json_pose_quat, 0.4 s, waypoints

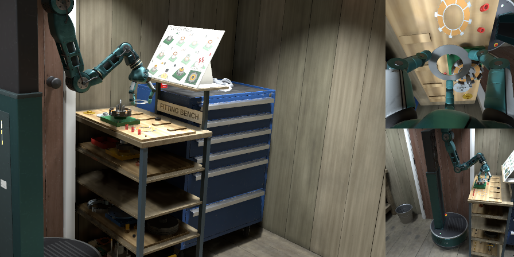R 450 -104 971, 1 -1 -100, -73 68 -1, 84, tips 0 -49 152, 43 25 152, -44 25 152. Base. Camera -1072 -1739 1395, 74 63 -24, 66 -75 6
{"arm": {"position": [0.450, -0.104, 0.971], "rotation": [0.003, -0.397, 0.918, -0.005], "gripper": 0.084, "thumb": [0.000, -0.049, 0.152], "index": [0.043, 0.025, 0.152], "middle": [-0.044, 0.025, 0.152]}, "base": [0.000, 0.000, 0.000]}

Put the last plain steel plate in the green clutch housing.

{"arm": {"position": [0.414, -0.032, 0.977], "rotation": [0.000, -0.397, 0.918, 0.000], "gripper": 0.069, "thumb": [0.000, -0.030, 0.148], "index": [0.017, 0.010, 0.146], "middle": [-0.018, 0.010, 0.145]}}
